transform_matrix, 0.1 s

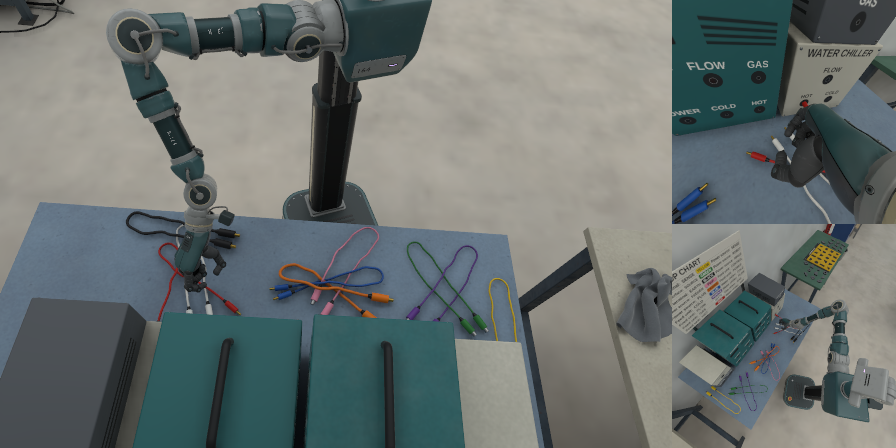R 435 -494 115, 37 25 -89, 55 -83 0, 14, tips 17 26 106, 17 67 108, 6 43 75, -10 40 66, -21 39 60. Base. Camera 869 -408 1108, -44 22 -87, 31 95 8
matrix: 0.744 0.553 0.374 0.435 0.493 -0.833 0.252 -0.494 0.451 -0.003 -0.892 0.115; gripper: 0.014; thumb: 0.017 0.026 0.106; index: 0.017 0.067 0.108; middle: 0.006 0.043 0.075; ring: -0.010 0.040 0.066; little: -0.021 0.039 0.060
base: 0.000 0.000 0.000

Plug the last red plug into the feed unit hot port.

matrix: 0.745 0.549 0.379 0.442 0.490 -0.836 0.249 -0.490 0.453 0.001 -0.891 0.078; thumb: 0.017 0.026 0.107; ring: -0.010 0.041 0.066
